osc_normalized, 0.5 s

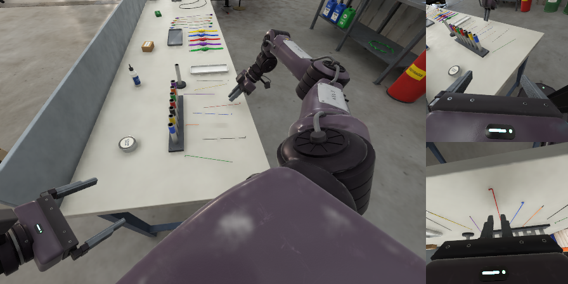R 495 -565 47, 38 48 -79, -76 65 3, 16. L 358 44 168, 12 -82 -56, -97 1 -23, 110. Camera 107 -54 549, 42 -42 -81, -71 -71 0

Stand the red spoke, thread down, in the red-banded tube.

[0.004, 0.012, -0.033, -0.073, 0.000, 0.112, 0.71, 0.002, 0.002, -0.001, 0.000, 0.000, 0.000, -1.00]
